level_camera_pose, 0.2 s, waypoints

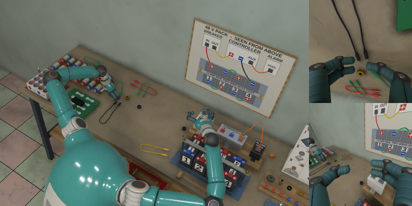R 292 1290 1160, -15 24 96, 99 1 15, 42, tips 0 -30 130, 12 29 130, -12 29 131. L -171 1554 1482, 32 95 -4, -62 24 75, 22, tips 0 20 130, 12 -19 131, -12 -19 130. Base. Camera 1603, 4 73 68, 100 -5 0
R573823540485524596599501515042t500500500i500500500m500500500 L457889620532595496438524575022t500500500i500500500m500500500 B500500500

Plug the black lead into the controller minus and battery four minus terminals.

R573823540485524596599501515043i500501500m500501500 L457891620532595496438524575022
